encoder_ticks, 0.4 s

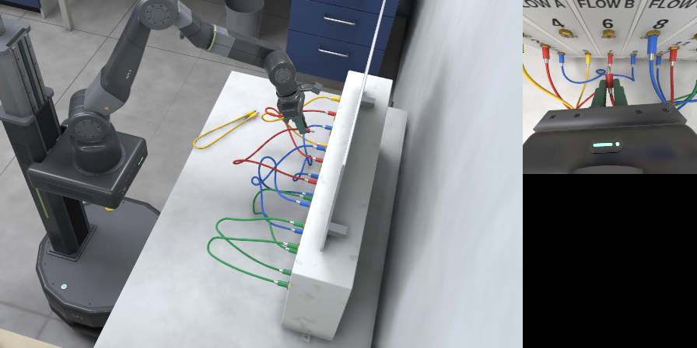R joints -24 38 75 -10 45 24, 670 172 998, 39 4 -92, 11 -99 1, 13. Torso joints 430. Base. Camera 805 -1040 2190, -13 64 -76, 96 27 6
1774,2481,2900,1931,2562,2318,13,430,0,0,2048

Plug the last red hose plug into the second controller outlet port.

1774,2510,2834,1904,2604,2393,0,430,0,0,2048
